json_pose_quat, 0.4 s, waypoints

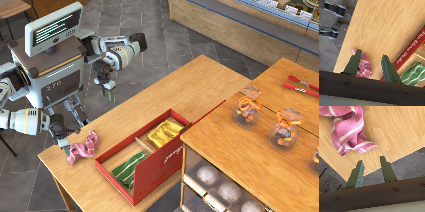R 477 -216 133, -1 -1 -100, 95 -31 0, 36. L 392 129 240, 0 -1 -100, 97 25 0, 44. Base. Camera 1583 -533 1433, -54 48 -69, 68 73 -2
{"right": {"position": [0.477, -0.216, 0.133], "rotation": [0.003, 0.809, 0.588, -0.005], "gripper": 0.036}, "left": {"position": [0.392, 0.129, 0.240], "rotation": [0.002, 0.611, 0.792, -0.003], "gripper": 0.044}, "base": [0.000, 0.000, 0.000]}

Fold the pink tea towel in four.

{"right": {"position": [0.481, -0.215, 0.107], "rotation": [0.001, 0.695, 0.719, -0.006]}, "left": {"position": [0.393, 0.129, 0.240]}}
